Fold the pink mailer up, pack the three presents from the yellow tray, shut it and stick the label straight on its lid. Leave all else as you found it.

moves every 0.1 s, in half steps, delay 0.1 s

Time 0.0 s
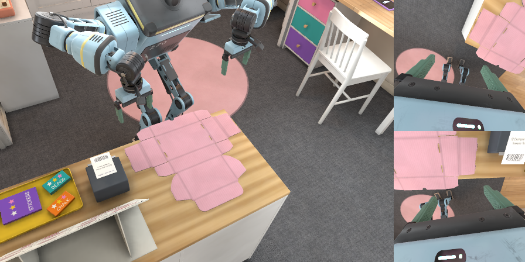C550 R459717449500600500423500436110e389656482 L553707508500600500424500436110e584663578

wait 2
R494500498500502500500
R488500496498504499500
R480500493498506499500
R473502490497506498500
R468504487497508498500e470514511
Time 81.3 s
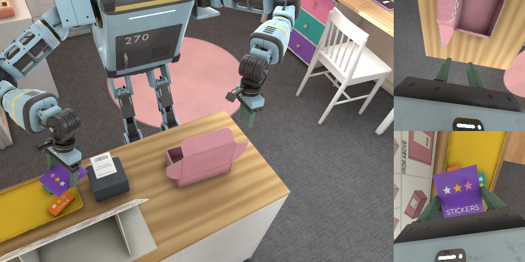C550 R414728391483595475416499554094e355683440 L558709437507598484463518591037e587636513

R604490548500470500500e558526471
R606492552500470500500e566530474
R604498551501472498500e572530476
R606498547501472498500e573510471
R605508549501470498500e576506471
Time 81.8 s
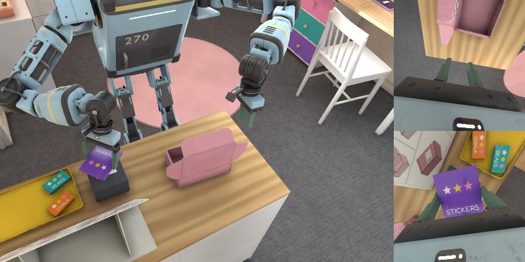C550 R440726403490595472405499532094e373689433 L558709437507598484463518591037e587636513

R608508546501470498500e578496470
R606512545500470500500e584502477
R607510540498472499500e588508485
R607516540501470498500e591516494
R609518537501470498500e592514500
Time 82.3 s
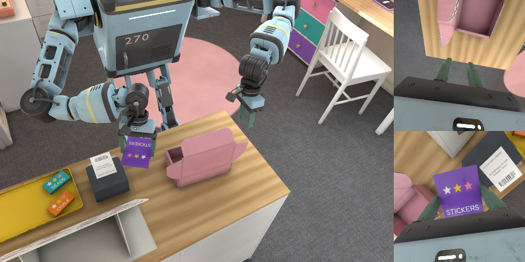C550 R472730416499596470400499501094e397691427 L558709437507598484463517591037e587636513

R608518531498472499500e591508504
R609518527498472499500e590504508
R610518523500470497500e588500512
R611518517498470499500e587496516
R612518509498470499500e588492522
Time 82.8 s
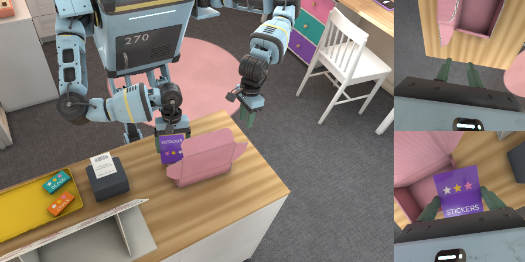C550 R503735423507595471404499473094e423692430 L558709437507598484463518591037e587636513

R605516505500472497500e581488524
R566510504500484497500e550492516
R522504501
hold
R497498498500500500500
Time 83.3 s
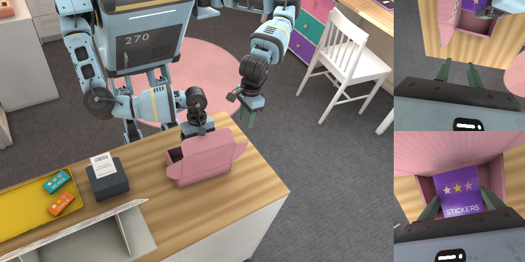C550 R518737423512595472408500461094e434690433 L558709437507598484463517591037e587636513

R501502498
R510510493500498500500
R516522485
R512538487
R505552494
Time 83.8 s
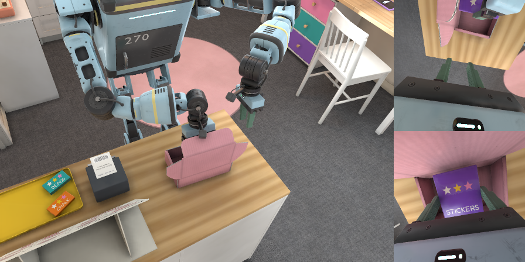C550 R520742421512595472408500460094e436691435 L558709437507598484463518591037e587636513

R501568498
R501576498
R501556498
R501524498498498499510
hold
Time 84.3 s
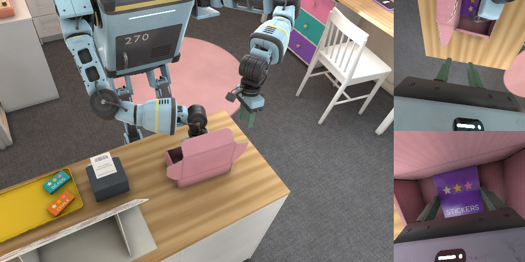C550 R521757420513595472408500460101e437697439 L558709437507598484463518591037e587636513

hold
hold
hold
hold
R500464500e499482484
R500426500e498468476
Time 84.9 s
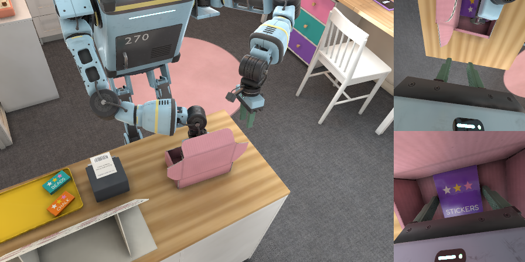C550 R520752420513595471409500460104e436696438 L558709437507598484463517591037e587636513

R500410500e499464477
R491416499502504501500e495468476
R455438484502512501500e466482473
R416458473502520501496e431494470
R396468469500524500500e415498471
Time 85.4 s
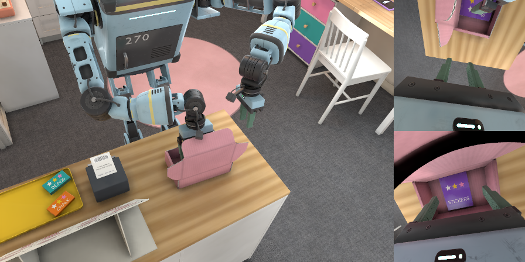C550 R511735418510595471406500467100e428689430 L558709437507598484463518591037e587636513

R392474471500526500496e412500475
R393476474502526501500e412500481
R390474475502526501495e409496486
R390478477502526501500e410494492
R389480476500526500496e408492498
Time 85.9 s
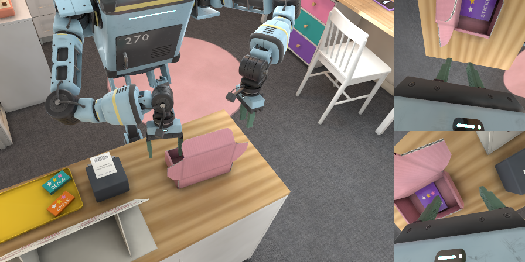C550 R481727411503595469400500491091e403688426 L558709437507598484463518591037e587636513

R389486479500526500500e407492502
R388488481502526501496e407488509
R390492482502526501500e408486515
R390496482502526501496e407482519
R387504482500526503500
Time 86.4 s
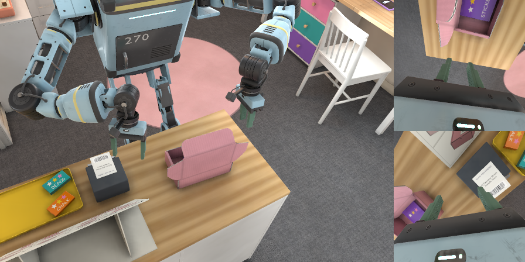C550 R451724406496595470401500515079e377685429 L558709437507598484463518591037e587636513

R390506482499524502496
R390514482500526500500
R391520483500526500496
R390528482500526500500
R391536483500524500496
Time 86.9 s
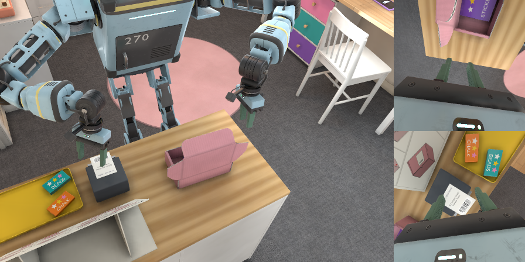C550 R417730401488595472409500541067e353678440 L558709437507598484463518591037e587636513

R399544483502524501500
R401550483502526501491e453464535
R406558484500526500500
R414558482500524500500
R447540491500514500500
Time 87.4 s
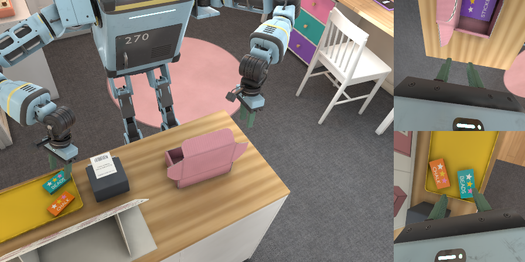C550 R394743397482595476419500559058e341670449 L558709437507598484463518591037e587636513

L500500500
hold
hold
hold
hold
R498526496
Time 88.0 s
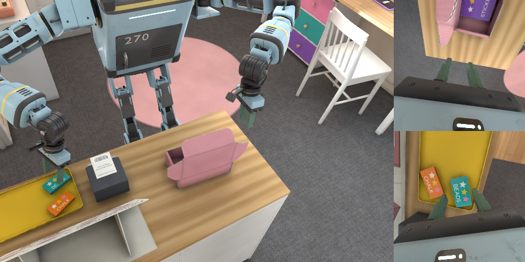C550 R392745396482595476421500561058e340670450 L558709437507598484463518591037e587636513

R496550495
R497554498
R500542500
R500526500
R500512500
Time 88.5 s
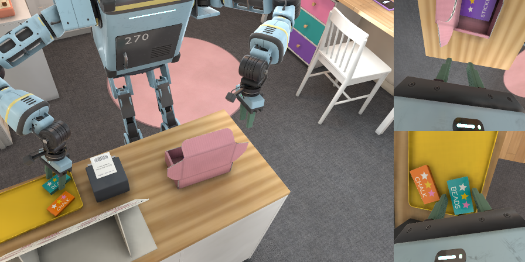C550 R391756396482595476421500561058e342675449 L558709437507598484463518591037e587636513

R499504502
hold
R500500500
R500500500500502500483
hold
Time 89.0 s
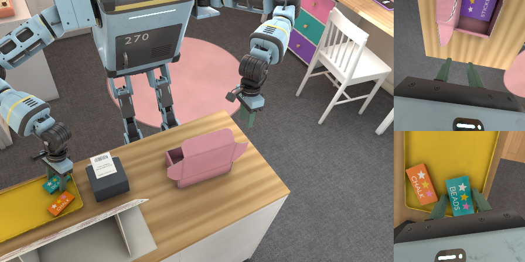C550 R391757396481595476421500561050e342675449 L558709437507598484463518591037e587636513

R500500500500500500500
hold
hold
R500500500500500500492
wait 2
R500472500
R504442498500498500500
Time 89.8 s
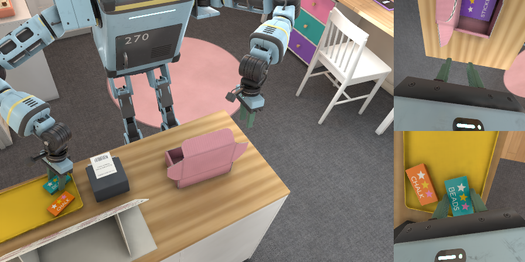C550 R391752396481595475421500561047e342674450 L558709437507598484463518591037e587636513

R524422498500490500500
R549414501500484500500
R564414504502480501500
R571420507502478501500
R579428513500480500500e535508466
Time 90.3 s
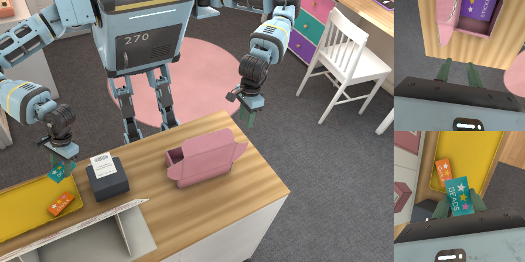C550 R404732396485595473412500548047e344672446 L558709437507598484463518591037e587636513

R586436518500480500500e544512460
R592446522500478500500
R594458526500478500500
R599468530500480500500
R601478531500480500500
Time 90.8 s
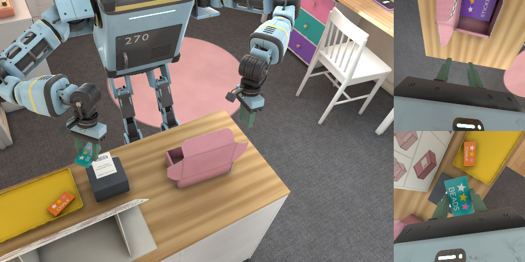C550 R430718403491595471405500530047e360678434 L558709437507598484463518591037e587636513

R601488534500478500500e584512459
R605496536500478500500e584496459
R602502537500480500500e586488463
R602508537501478498500e588494470
R603514535501478498500e588490475
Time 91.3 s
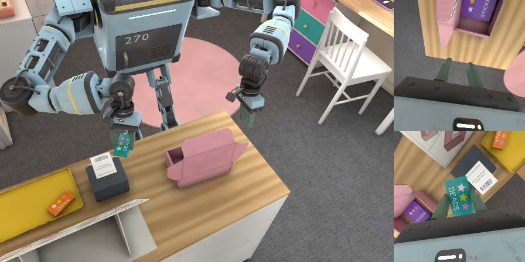C550 R461718413497595470400499508047e384678424 L558710437507598484463517591037e587636513

R601518534501478498500e589496483
R601520531498478499500e592506492
R601526531498478499500e590516501
R602526529501480498500e589514507
R599528527501480498500e585512512
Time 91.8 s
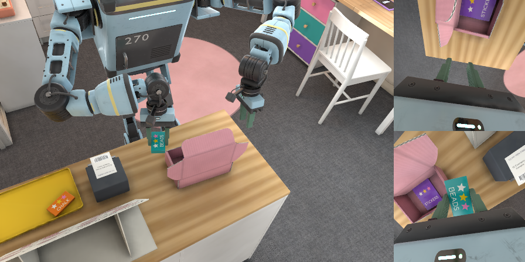C550 R489724422503595470401500488047e409680422 L558709437507598484463518591037e587636513

R601532524498478499500e586512518
R601534521498478499500e585510522
R601534517498478499500e583508525
R601534511498478499500e581510531
R604532506500478497500e581512541
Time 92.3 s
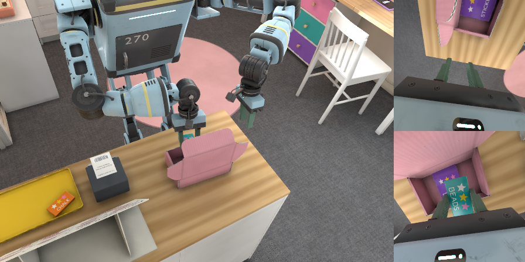C550 R514733426509595471405499469047e433682429 L558710437507598484463517591037e587636513

R596528500500480497500e574506541
R557518499498488499500
R517508500
hold
R498500499
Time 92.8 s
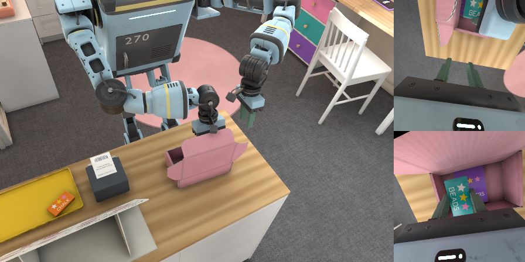C550 R528737426512595471408500461047e444683435 L558709437507598484463518591037e587636513

R500502497
R501510491502498501500
R501522486
R501538488
R502550494
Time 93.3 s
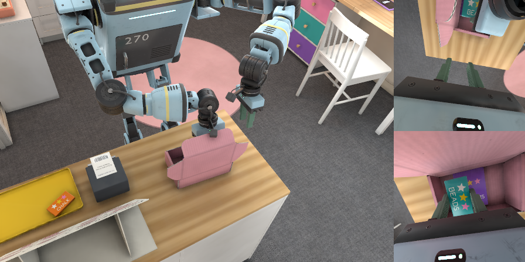C550 R528742424512595472408500460047e444685436 L558709437507598484463518591037e587636513

R501558498
R500560497
R500542497
R501518498498500499510
hold
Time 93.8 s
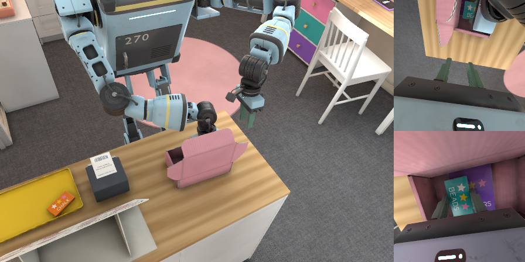C550 R528754423512595472408500460055e445690439 L558709437507598484463518591037e587636513

R500502500
hold
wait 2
R500468500
R500436500e495470479
R500422500e496462475
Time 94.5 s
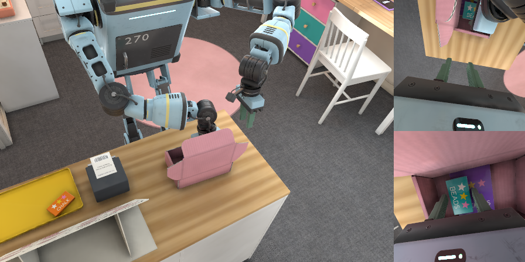C550 R528745423513595471408500460057e444687437 L558709437507598484463518591037e587636513

R490430500502502501500e490468476
R454446489503510500500e459482468
R413462477503518500500
R390472467504522501500
R389474466504524501500
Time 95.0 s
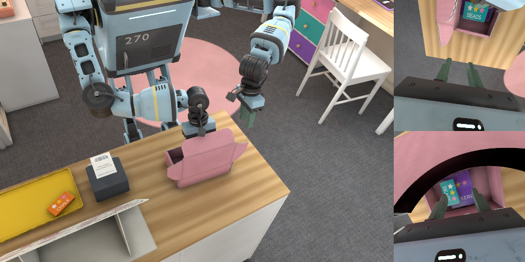C550 R509733418509596472404501472057e430683428 L558709437507598484463518591037e587636513

R393474464503524502500e408492470
R392474461503524502500e409488476
R392476459503524502500e407488482
R393480457503524502500e408488488
R394482455504524501500e409486493
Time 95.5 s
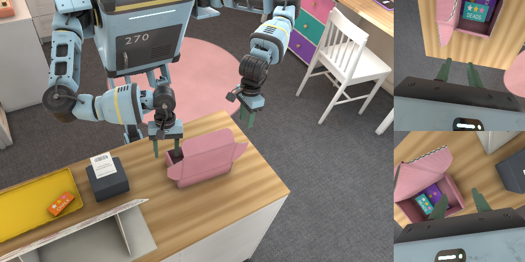C550 R480726408502596473400501494057e404681422 L558709437507598484463518591037e587636513

R395484454502524501500
R394488453502522501500
R392494454502522501500
R394498453502524501500
R395504454502524501500e420480519
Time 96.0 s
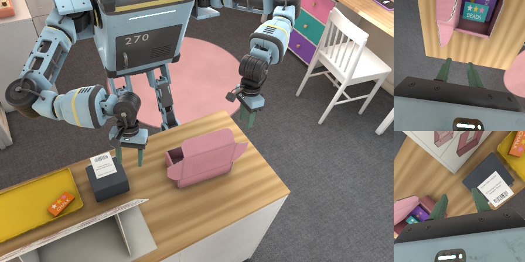C550 R451724395496597475401500516057e380677425 L558709437507598484463518591037e587636513

R392512454503522500500
R396518457503522500500
R394530458502524501500
R397540462502522501500
R399548466500522500500
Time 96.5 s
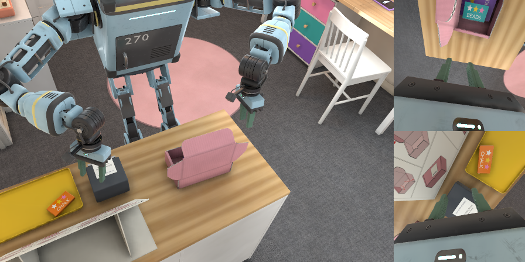C550 R422731384491597478407500537057e361674433 L558709437507598484463518591037e587636513

R403554470500522500500
R407564475500522500500e464494526
R418562480500520500500
R449540488500514500500
R481516499
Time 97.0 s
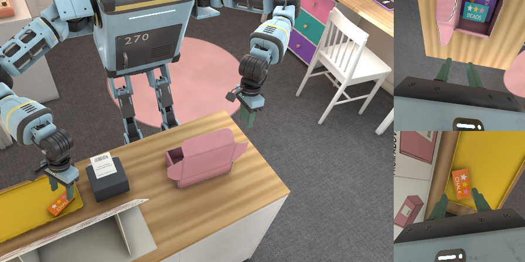C550 R402745379488597480415500552057e352674439 L558709437507598484463518591037e587636513

hold
hold
hold
hold
R497526493496500502500
R494550491494500505500
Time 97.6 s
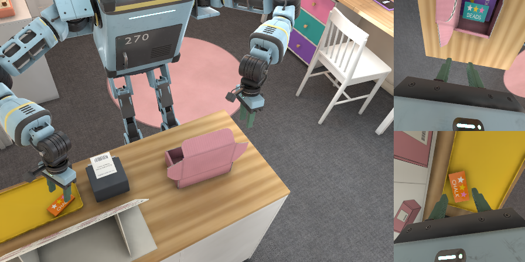C550 R402745379488597479415500552057e352674439 L558709437507598484463518591037e587636513

R496554495
R500540497497500500500
R500526500
R500512500
hold
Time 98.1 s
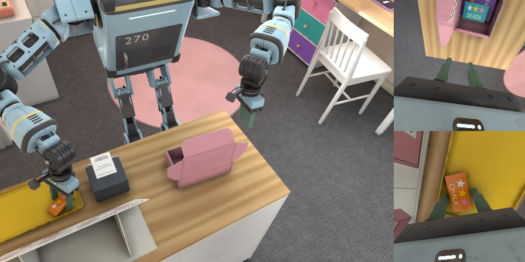C550 R401757377486596477415500552057e355679439 L558709437507598484463518591037e587636513

R500502500
R500500500500500500481
hold
hold
hold
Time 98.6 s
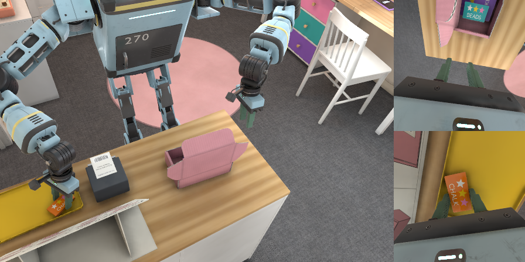C550 R401757378486596477415500552044e355679439 L558709437507598484463518591037e587636513

hold
R500500500500500500492
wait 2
R500472500
R503444502500498500500
R522424511501490498500
R542416523503482500500
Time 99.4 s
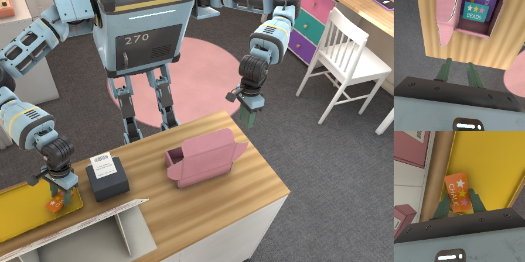C550 R405744379487596476412500547044e353675439 L558709437507598484463518591037e587636513

R557416534503480502500e504476488
R566426538503478502500e513482482
R576438542503476500500e522492479
R582448544503478500500e532500476
R588460549502478501500
